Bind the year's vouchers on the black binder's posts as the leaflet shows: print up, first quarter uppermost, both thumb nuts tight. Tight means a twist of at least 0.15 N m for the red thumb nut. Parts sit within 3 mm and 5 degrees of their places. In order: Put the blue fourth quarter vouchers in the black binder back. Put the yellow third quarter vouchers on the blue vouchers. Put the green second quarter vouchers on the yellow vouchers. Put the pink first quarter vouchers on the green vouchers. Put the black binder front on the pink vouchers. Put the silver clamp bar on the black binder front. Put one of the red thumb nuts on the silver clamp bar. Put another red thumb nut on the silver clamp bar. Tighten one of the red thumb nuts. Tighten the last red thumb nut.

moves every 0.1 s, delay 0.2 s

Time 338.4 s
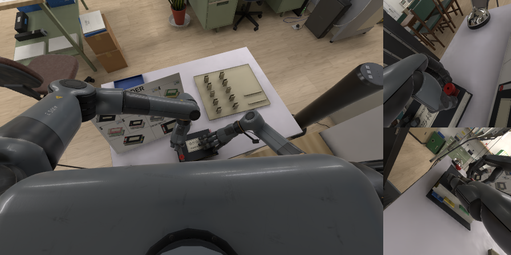C568 R537695306477597494408476470028t558603574i533643596m506653601r478645597e594610252 L484680304499600501516499599029t517476624i526430625m506430625r487460566e425583300 E496568

Ri499497504m498477519 L499501500500442500500
Ri499497503m498477518 L499500500500443500500t500497500i500502500m500502500
Ri499496504m498478518 L499500499501446499500t500494500i500504500m500505500
Ri499496504m498478518 L500500499501450499500i500504500m500505500
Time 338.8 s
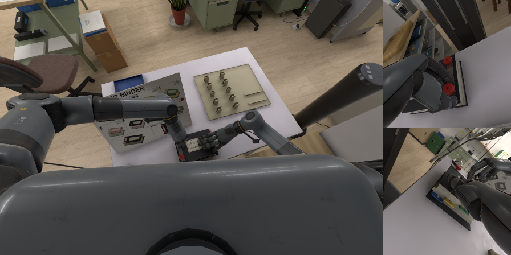C568 R537695306476597494408476470028t558603574i533643597m506653602r478645597e594610252 L484680305499600500434499575029t517476624i526431625m506430625r487460566e407584289 E496568

Ri499498502m498478518 L501500499501465499500t500495500i500499500m500505500
Ri499498502m498478518 L501499500501485499500t500497499i500501499m500501499
Ri499498502m498478518 Lt501489496i500505498m500506497r500500498
Ri499498502m498478518 Lt502482494i499510498m500509496r500500497
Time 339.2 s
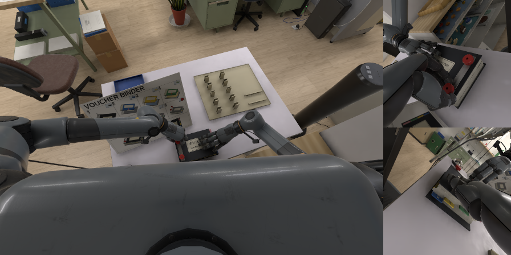C568 R537695306477597494408476470027t558603574i533642597m506652602r478645597e594610252 L483680304499600499401499514021t517471624i525433625m506434625r487460566e394585275 E496568

Ri499498502m498478518 L501501501500512499500t501484494
Ri499498502m498478519 L501501501500529500500t501484495r500500497
Ri499498503m498478519 L501501502500541500500t501483494i499509498m500509497r500500497
Ri499498503m498478519 L502500502499548500500t502480493i499510497m500510496
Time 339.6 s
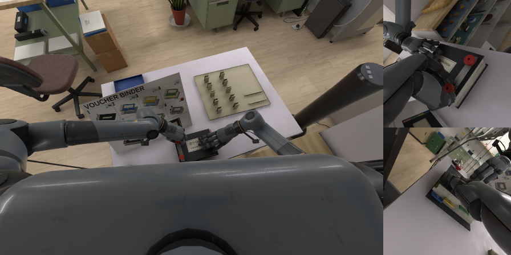C568 R537695306477597494408476470027t558603574i533642597m506653601r478645597e594610252 L483680304500600500402500518016t518468623i525435624m506435624r487459564e394584276 E496568

Ri499498503m498478519 L502500502499551500500t502478491i499511496m500511495r500500497
Ri499497503m498477519 L502500502500552500500
Ri499498503m498477519 L503500501500552500500t502477492i499512497m500512496r500499497
Ri499498503m498477519 L503500501499553500500e543499523
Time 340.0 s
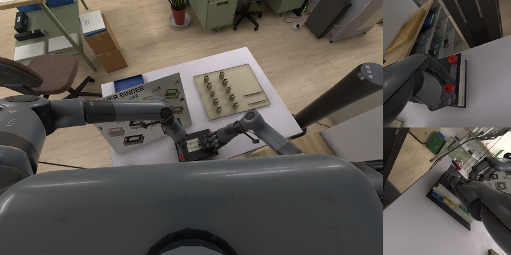C568 R537695306477597494408476470028t558603574i533643596m506653601r478645597e594610252 L483680304500600500434500576015t517468623i525436624m506436624r487459561e406582290 E496568

Ri499497503m498478519 L503500501499553500500r500499498
Ri499495505m498478519 L503501500500553500500t502479493i499510497m500511496r500499498
Ri499495504m498478519 L502501500500552500500t501482494i499509497m500509496e536494514
Ri499498502m498478519 L502501500500553500500t501485495i499508497m500508497r500499499
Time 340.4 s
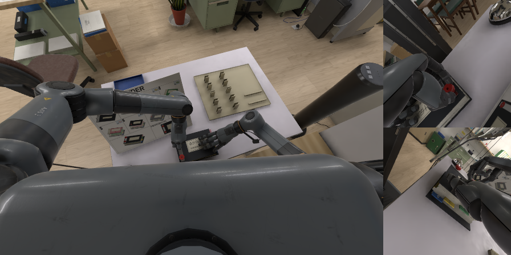C568 R537695306477597494408476470028t558603574i533643597m506653601r478645597e594610252 L484680305501600500508500600015t517468623i525436625m506436624r487458558e424583299 E496568

Ri499498502m498478519 L502501499501553501500t500487496i500506498m500506498
Ri499498503m498478519 L502501499501553501500t500488496
Ri499498503m498477519 L502501499500553500500
Ri499497503m498477519 L502501499500552500500t500487496e519486508
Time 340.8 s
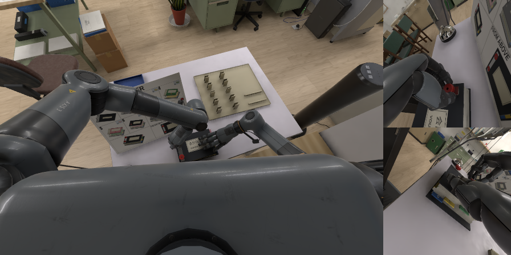C568 R537695306477597494408476470028t558603574i533643596m506653601r478645597e594610252 L484680305500600500576500565016t517468623i525436624m506436625r486457556e437580304 E496568

Ri499497503m498477519 L501501499500539500500
Ri499497502m498477519 L501501499500518500500t500485495i499508498m500508497
Ri499498502m498478519
Ri499497503m498478519 Lt500484495
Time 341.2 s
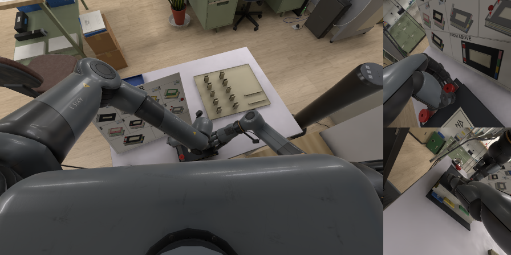C568 R537695306477597494408476470028t558603574i533642596m506653601r478645597e594610252 L485680304500600500600500500016t517468623i525435624m506436625r486457556e444575308 E496568

Ri499497504m498478519 Lt500485496
Ri499497504m498477519 Lt500493498i500504499m500504499
Ri499497504m498477519 Lt500501500i500500499m500501500
Ri499497503m498477519 Li500499500m500499500
Ri499498503m498477519 Lt500502500i500498500m500498500
Ri499498503m498478518 Lt500502500m500498500
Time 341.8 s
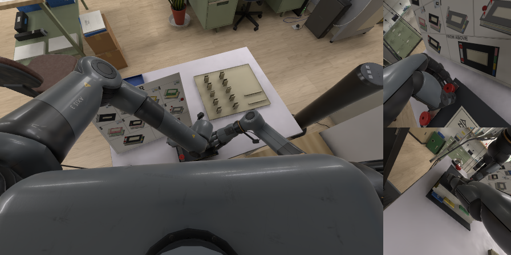C568 R537695306477597494408476470028t558603574i533642597m506653601r478645597e594610252 L485680304500600500600500496018t518469623i525434624m506435625r486457556e445574308 E496568

Ri499498503m498478518 Lt500503500i500497500m500497500
Ri499498502m498478518 Lt500503500i500496500m500497500
Ri499499501m498478519
Ri499499501m498478519 Lt500503500i500499500m500498500r500501503
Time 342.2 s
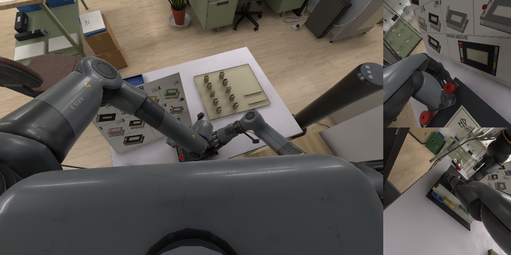C568 R537695306477597494408476470028t558603574i533643597m506653601r478645597e594610252 L485680304500600500600500496024t518472623i525431624m506432625r486457556e444575307 E496568

Ri499498502m498478519 Li500501500r500502506
Ri499497503m498477519 Lt499503500r500503507
Ri499497503m498477519 Lr500502506
Ri499497503m498477519 L500500502500485500500r500500505
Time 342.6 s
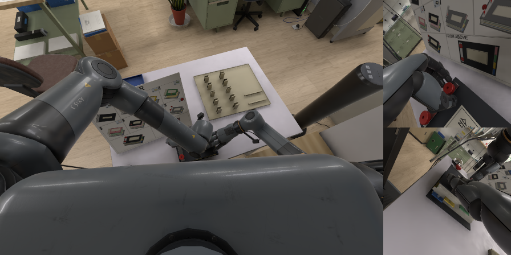C568 R537695306477597494408476470028t558603574i533643596m506653601r478645597e594610252 L485680304500600500600500496029t517475623i526430624m506430625r487459560e444575307 E496568

Ri499497503m498477519 L500500502500461500500
Ri499498503m498477519 L499501502499446500500
Ri499497503m498477519 L498501503499443500500r500500501
Ri499497503m498477519 L499501503500442500500e475509492
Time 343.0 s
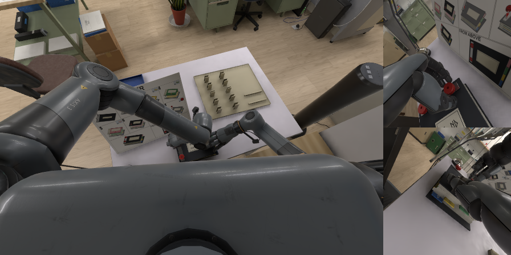C568 R536695306477597494408476470028t558603574i533642596m506653601r478645597e594610252 L485680304500600501594500534030t517476623i526430624m506430625r487460566e442577306 E496568

Ri499497503m498478519 L499500502500442500500
Ri499497503m498478519 L500500501500442500500m500503499
Ri499498503m498478519 L503500501500442499500m500507497e462504485
Ri499498503m498478518 L507500501500442498500m500510497
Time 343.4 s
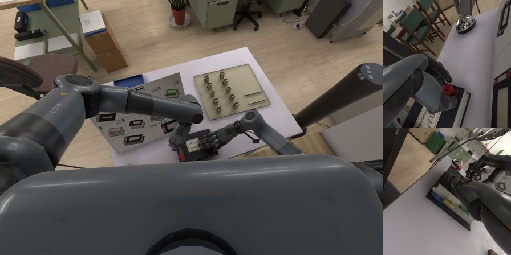C568 R537695306477597494408476470028t558603574i533642597m506653602r478645597e594610252 L483680305499600501533500594033t517476623i526430624m506423627r487460567e431582302 E496568

Ri499499502m498479517 L510500502501441498500m500512496
Ri499499501m498480516 L509499503502440498500m500512497e456499473
Ri499500501m498481515 L508498506502440498500m500509498
Ri499500500m498482515 L500501501500444500500m500500501
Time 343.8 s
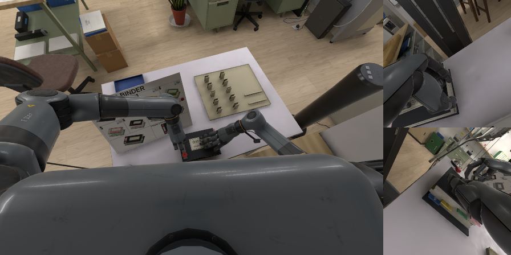C568 R538695307475597494408475471025t558603574i533641599m506650605r478645597e594610252 L483680304498600499449500586030t517476623i526430624m506431623r487460567e413583294 E496568

Ri499500500m498481515 L498500501502448500500m500498501
Ri499498502m498482515 L497500502502458499500
R499511496i499500500m498482515 L497501503501478499500
Ri499500500m498482515 Lm500506499
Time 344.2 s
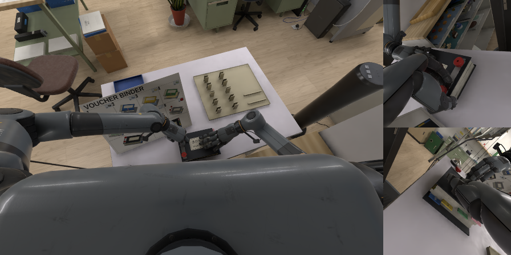C568 R537695307475597494408475471026t558603574i533642598m506651604r478645597e593610252 L484680304499600499403499522032t516476623i526430624m506426625r487460567e396583281 E496568

Ri499500499m498482515 Lm500508499
Ri499500499m498483515 L497502504501500500500m500509498
Ri499500500m498483515 Lm500510498
Ri499499501m498483515 Lm500511498
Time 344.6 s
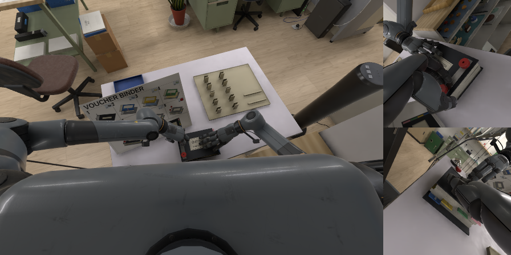C568 R537695306476597494408475471027t558603574i533642597m506651603r478645597e593610252 L484680303500600499401500511032t516476623i526430624m506425625r487460567e393584275 E496568

Ri499499502m498484515 L498502502m500511498
Ri499499501m498484515 L502502501m500511498
Ri499499501m498484515 L505502501m500511497
Ri499499501m498483515 L505501504
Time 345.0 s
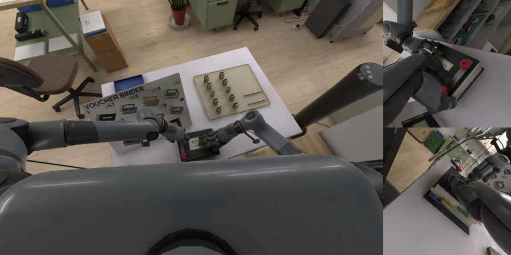C568 R537695307476597494407476471028t558603574i533643596m506653602r478645597e593610252 L484680303501600499401501511031t516476623i526430624m506428625r487460567e393584275 E496568

Ri499499502m498483516 L504501506
Ri499498502m498483516 L503500508m500504499
Ri499499502m498483515 L501500508m500502499
Ri499499501m498483515 L500500507m500501500
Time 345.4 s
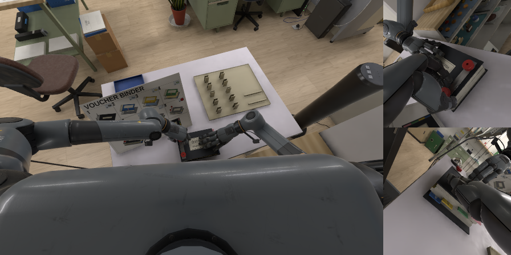C568 R537695306476597494407476471028t558603574i533643596m506653601r478645597e593610252 L487680305500600499401500510028t516476623i526430624m506435623r487460567e395585276 E496568

R500510495i499499502m498483515 L500501504m500499500
Ri499499502m498483515 L500500502
Ri499499502m498484515 Lm500496501
Ri499500500m498484515 Lm500496501
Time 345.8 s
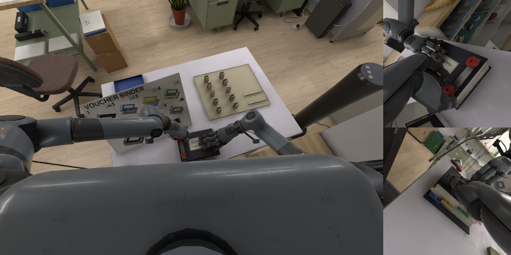C568 R537695306476597494407476471028t558603574i533643596m506653601r478645597e594610251 L487680307500600500401500511027t516476623i526430624m506435623r487460567e396585277 E496568

Ri499499501m498484515 Lm500496501
Ri499499501m498483516 Lt500496500i500504500m500504500
Ri499498502m498483516 L498499501m500504500
Ri499499500m498483515 L497499501t500496500i500504500m500505500
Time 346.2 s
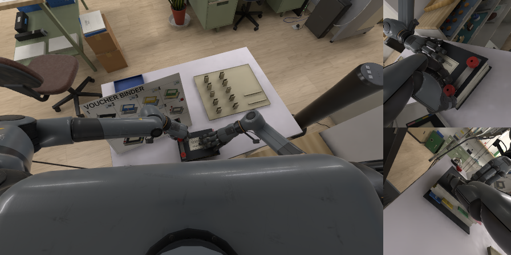C568 R537695306476597494407476471028t558603574i533643597m506653601r478645597e593610251 L487680307500600500401500511029t516476623i526430624m506431624r487460567e396585277 E496568

Ri499499501m498484515 Lt500496500i500504500m500504500
Ri499500499m498484515 Li500499500m500502500
Ri499500499m498484514 Lt500497500i500499500m500499500
Ri499500499m498484514 Lt500497500i500499500m500499500
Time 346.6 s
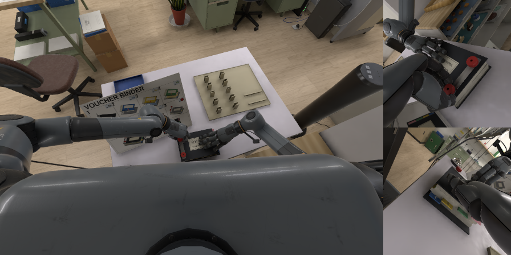C568 R537695306476597494407475471027t558603574i533642598m506652602r478645597e594610251 L486680307500600500401500511020t517471623i525434625m506436625r487460567e396585277 E496568

Ri499500498m498484514 Lt501495499i500505499m500504499r500500499
Ri499500498m498485514 L499501501500507500500t501490497i499508498m500508497r500500497
Ri499501497m498485514 L500501501500521500500t501488496i499509498m500509497
Ri499501496m498485514 L500501502500533500500t501485495i499509497m500509496r500500497
Ri499502495m498485514 L500500502500540500500t502483494i499511497m500510496r500500497
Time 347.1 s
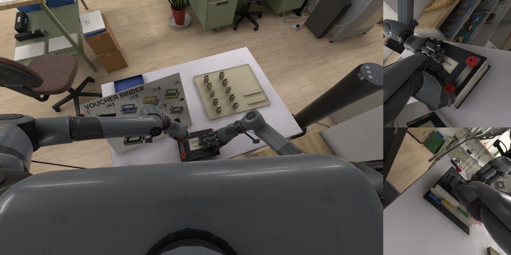C568 R537695306476597494407475471027t558603574i533642597m506652602r478645597e594610252 L486680307500600500401500515017t517469623i525434625m506436625r487460566e396584278 E496568

Ri499502496m498485515 L500500501499543500500t502480493i499512497m500511496r500500497
Ri499502495m498484515 L501500501499546500500t502478491i499513496m500512495r500500497
Ri500503493m498484515 L501500501499538500500t502475490i499514495m500513494r500500497
Ri500503493m498485514 L500500501500520500500
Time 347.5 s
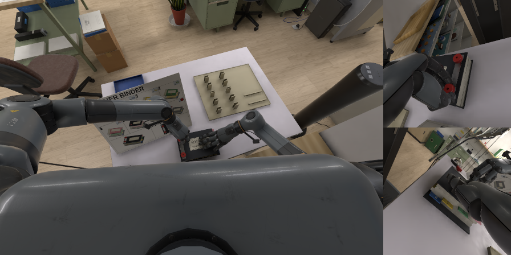C568 R537696306476597494407476471028t558603574i533643596m506653601r478645597e594610251 L486680307500600500425500566015t517468623i525435624m506438624r487460562e406582290 E496568

Ri500503494m498484515 Lr500499498
Ri500499502m498483516 Lt501477491i499513496m500511495r500499498
Ri499495508m498483516 Lt500484495i499509498m500508497
Ri499495507m498483516 L500500501500508500500r500499498
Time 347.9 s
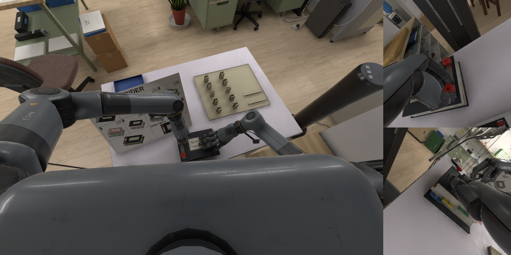C568 R537696306477597494407476471030t558603574i534646590m506654600r478645596e593610251 L486680307500600500452500588014t518468623i525435624m506438624r487459559e414583294 E496568

Ri500498504m498483516 L501500501500523500500i499510497
Ri500499502m498483516 L501501501500534500500t500481493i499512496m500510496r500499499e529498515
Rm498482516 L501501501500538500500t501478491i499513496m500511495r500499500
Ri500500499m498482516 L501500501500532500500t501475489i499514495m500512494
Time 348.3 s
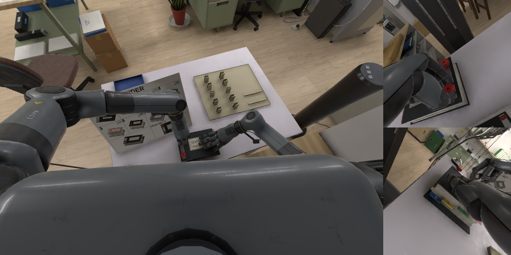C568 R537696306477597494407476471029t558603574i533644595m506654601r478645597e594610251 L487680308500600500467500594015t518468623i525435625m506438624r487458556e418583296 E496568

Ri500499500m498482516 L500500501500517500500t501475490
Ri500499501m498482516 L500500500t500476490
Ri500498502m498482516
Ri500498503m498482516
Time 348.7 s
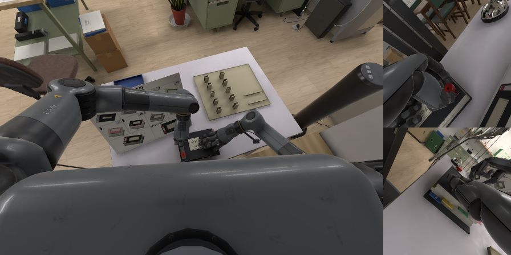C568 R537695306476597494407476471029t558603574i533644595m506653601r478645597e593610251 L487680308501600500509500600014t518467622i525435624m506438624r486457556e427583300 E496568

Rm498483516 L500500500500508500500
Rm498483516 L501500500500523500500
Rm498483516 L501500500500534500500e524495508
Rm498482516 L501500500500538500500
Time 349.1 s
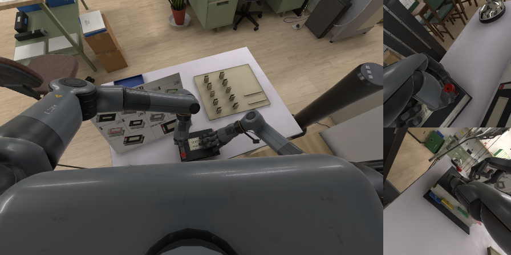C568 R537695306476597494407476471028t558603574i533643596m506653601r478645597e594610251 L487680308501600500514500599014t518467623i525435624m506438624r486457556e429583301 E496568

Rm498482516 L501500500500532500500
Rm498482516 L500500500500517500500
Rm498483516
Ri500498502m498483516
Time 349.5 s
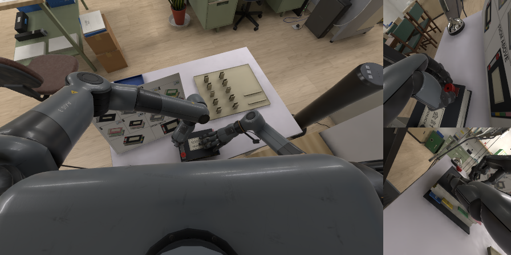C568 R537696306476597494407476471028t558603574i533643596m506653601r478645597e593610251 L487680308500600500560500580014t518467622i525435624m506438624r486457556e437581304 E496568

Rm498483515
Rm498482516 L500500500500508500500
Rm498482516 L500500500500523500500
Rm498483515 L501500500500535500500
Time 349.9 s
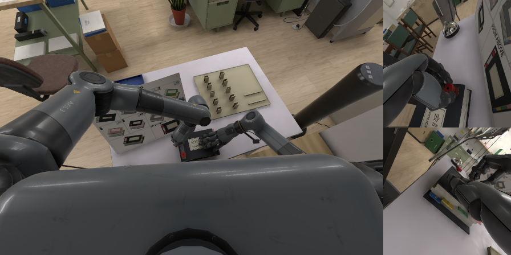C568 R537696306476597494407476471028t558603574i533643596m506653601r478645597e593610251 L487680307500600500563500577014t518467622i525435624m506438624r486457556e438581304 E496568

Rm498483515 L501501500500539500500t499476491e515490506
Rm498483515 L500500500500532500500
Rm498483515 L500500500500516500500
Rm498483515
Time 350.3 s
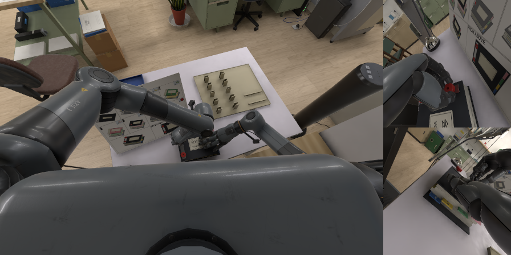C568 R537695306476597494407476471028t558603574i533643596m506653602r478645597e594610251 L488680307500600500591500542014t518467622i525435624m506438624r486457556e443578306 E496568

Rm498483515
Ri500498503m498483515
Rm498483515 L500500501500504500500
Rm498483516 L500500500500513500500
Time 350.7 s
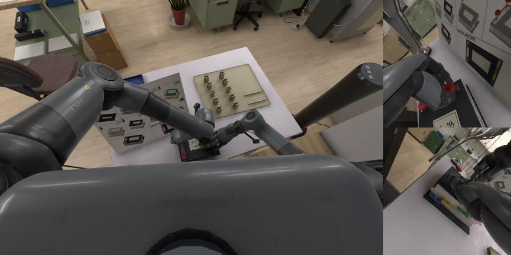C568 R537695306476597494407476471028t558603574i533643596m506653601r478645597e594610251 L488680307500600500596500529014t518467623i525435624m506438624r486457556e445577306 E496568

Rm498483516 L500501500500520500500
Ri499497503m498483516 L500501500500522500500
Rm498483516 L500500500500518499500t498477490i499515495
Rm498483515 L500500501500510499500
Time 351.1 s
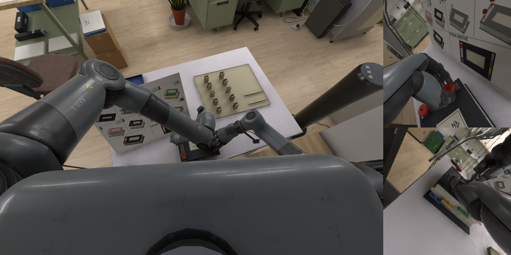C568 R537695306476597494407476471028t558603574i533643597m506653601r478645597e594610251 L488680307500600500600500508014t518467623i525435624m506438624r486457556e446576307 E496568

Ri500498502m498483515
Rm498483515
Rm498484515
Rm498484515 Lt498487496i500508498m500506498
Rm498484515 Lt500499500i500501500m500501500
Rm498484515 Lt500501500i500499500m500499500
Rm498484515 Lt500501500i500499500m500499500
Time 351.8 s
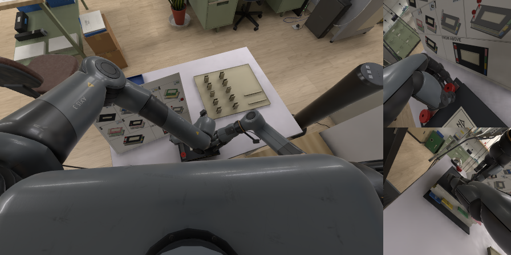C568 R537695306476597494407476471028t558603574i533643596m506653601r478645597e594610251 L488680307500600500600500496016t518468623i525433625m506438624r486457556e447574307 E496568

Rm498484515 L500501501t499502500i500499500m500498500
Rm498483515 Lt499502500i500498500m500497500
Rm498483515 Lt499510500i501492500m500490500r500501503
Rm498483515 Li501491500m500489500r500502506
Rm498484515 Li500495500m500490500r500503507
Rm498484515 Li500501500m500497500r500502506
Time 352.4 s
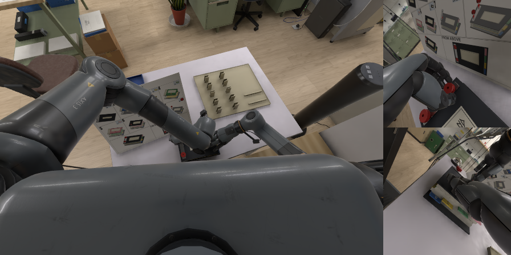C568 R537695306476597494407476471028t558603574i533643596m506653601r478645597e594610251 L488680307500600500600500496024t517472623i526430625m506433624r486457557e447574307 E496568

Rm498484515 Lt500501501m500501500r500500505
Rm498483515
Rm498483515
Rm498483516 Lr500500501
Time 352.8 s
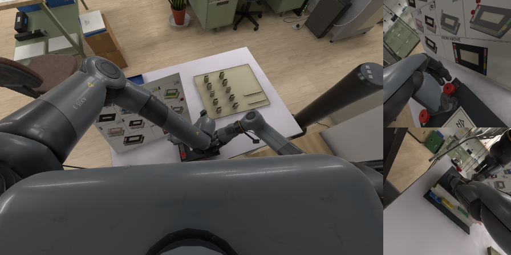C568 R537695306476597494407476471028t558603574i533643596m506653601r478645597e594610251 L488680307500600500600500496037t517479623i526426625m506425624r487460565e447574307 E496568

Rm498484515
Rm498484516
Rm498483516
Rm498483516 L499500501500490500500
Rm498483515 L499500502500469500500
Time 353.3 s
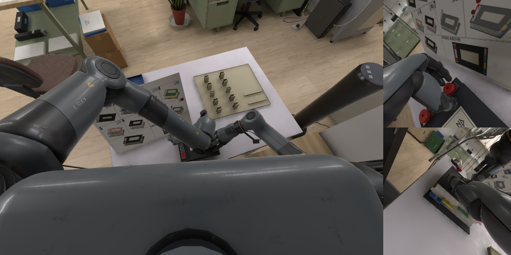C568 R537695306476597494407476471028t558603574i533643596m506653601r478645597e594610251 L488680307500600500600500496036t517479624i526427625m506427624r487460567e447574307 E496568

Rm498483515 L499500503500453500500
Rm498484515 L498500503500448500500
Rm498484515 L498500502500449500500e482509494
Ri499497503m498484515 L498500501499449500500
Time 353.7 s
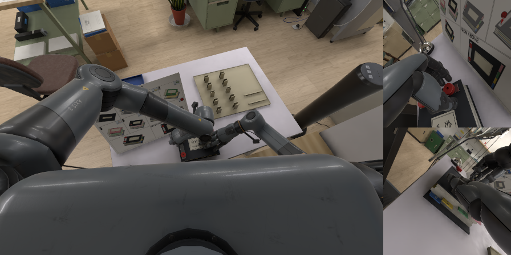C568 R537695306476597494407476471028t558603574i533643596m506653601r478645597e594610251 L487680307500600500589499546036t517479624i526427625m506427624r487460567e443578306 E496568

Rm498483515 L499500501499448500500
Rm498483515 L498500501500448500500e468505491
Rm498483515 L498500501500448500500
Rm498484515 L499500501500448500500
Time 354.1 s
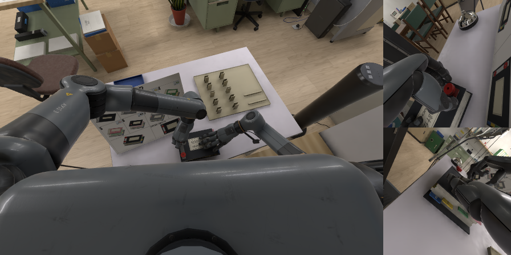C568 R537696306476597494407476471028t558603574i533643596m506653601r478645597e593610251 L487680308500600500530500595036t517479624i526427625m506427624r487460567e434582302 E496568

Rm498484515 L498500500500448500500e458501482
Ri499497503m498484515 L498500500501448499500
Ri499497504m498484515 L498500499501448499500e457497476
Rm498483515 L498500499500449499500
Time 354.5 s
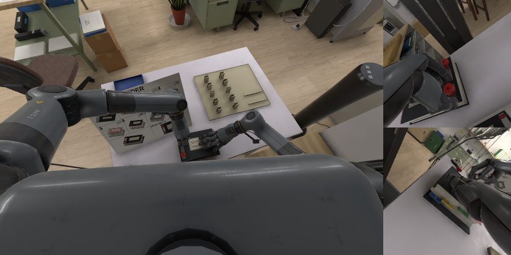C568 R537695306476597494407476471028t558603574i533643596m506653601r478645597e594610251 L486680308499600500452500588036t517479624i526427625m506427624r487460567e417583296 E496568

Rm498483515 L499500499500458499500
Rm498483515 L501499499501479499500
Rm498484515
Rm498484515
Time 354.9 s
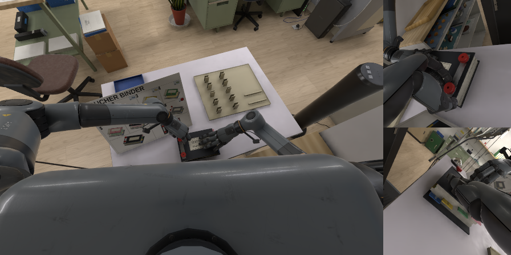C568 R537695306476597494407476471027t558603574i533642597m506652602r478645597e594610252 L486679308500600499408500539036t517479624i526427625m506427624r487460567e401582286 E496568

Ri499498502m498484515 L500501500
Rm498484515
Rm498484515
Rm498484515 L499501500
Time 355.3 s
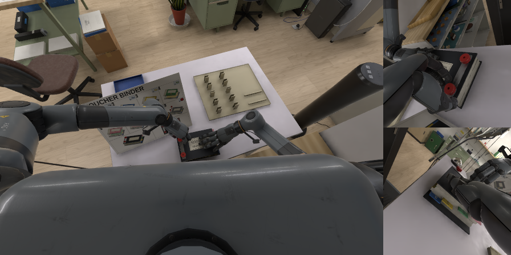C568 R537695306476597494407476471028t558603574i533643596m506653601r478645597e594610251 L486679307500600500408500538036t517479624i526427625m506427624r487460567e400582284 E496568

Rm498484515 L499501500
Rm498484515
Rm498484515
Rm498483515
Rm498483515 Lt500497500i500503500m500502501
Rm498483515 Lt500494500i499505500m500504501
Rm498484515 L500500500i499505500m500505500
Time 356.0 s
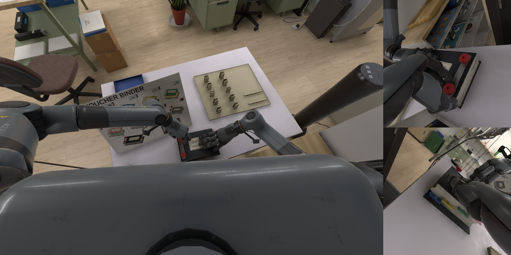C568 R537695306476597494407476471028t558603574i533643596m506653601r478645597e594610251 L486680307500600500408500538036t517479624i526427625m506427624r487460567e400582284 E496568

Rm498484515 Lt500495500i499506500m500506500
Rm498484515 Lt500495500i499506500m500506500
Rm498484516 Li499506500m500506500
Rm498484516 Lt500495500i500501500m500506500
